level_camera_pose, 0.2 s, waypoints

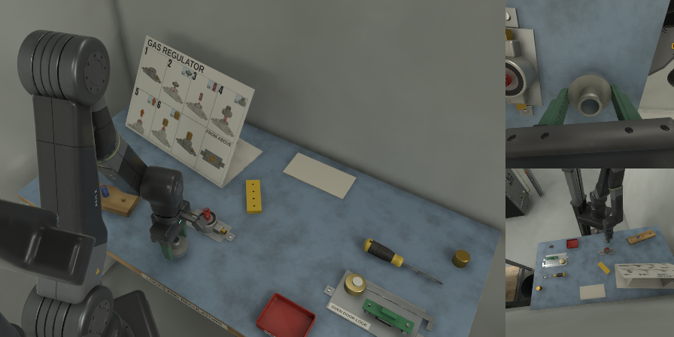R -194 975 643, -1 100 -1, -40 -1 -92, 58. Base. Camera 1010, 0 73 68, 100 0 0
R451744411499600499460499408058 B500500500

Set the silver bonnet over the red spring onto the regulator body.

R454735414499600499476499403048
